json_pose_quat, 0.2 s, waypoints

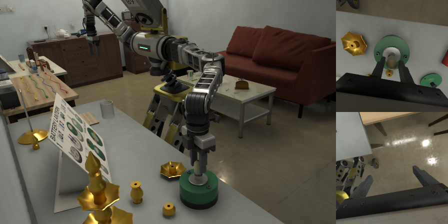R 160 -554 275, 0 0 -100, 0 -100 0, 110. L 368 675 123, 0 0 -100, 15 99 0, 37. Base. Camera 835 1182 614, -53 -74 -41, -80 60 -6
{"right": {"position": [0.160, -0.554, 0.275], "rotation": [0.000, 1.000, 0.000, 0.001], "gripper": 0.110}, "left": {"position": [0.368, 0.675, 0.123], "rotation": [0.001, 0.076, 0.997, 0.001], "gripper": 0.037}, "base": [0.000, 0.000, 0.000]}

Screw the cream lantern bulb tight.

{"left": {"rotation": [0.001, -0.045, 0.999, 0.001]}}
